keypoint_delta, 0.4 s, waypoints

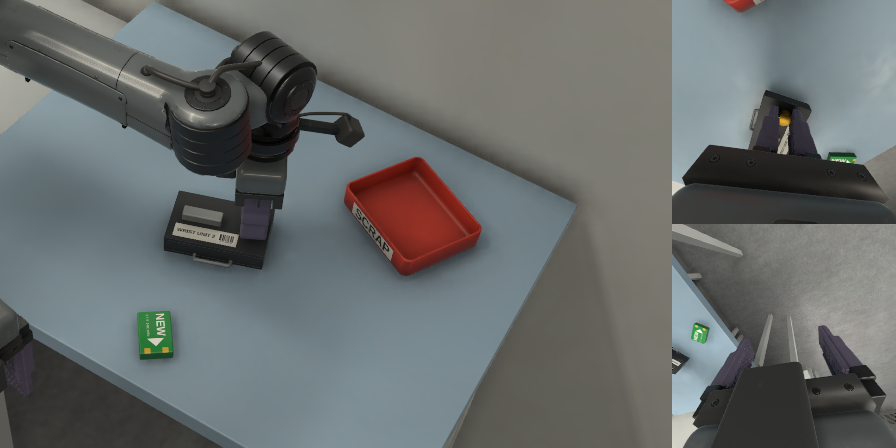R -193 827 466, 0 100 0, -65 0 -76, 94. L 35 934 791, 0 100 0, 1 0 -100, 18. Base. Camera 975, 10 76 64, 99 -13 0

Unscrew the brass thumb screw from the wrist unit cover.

R500500500 L499502499502500487499500514
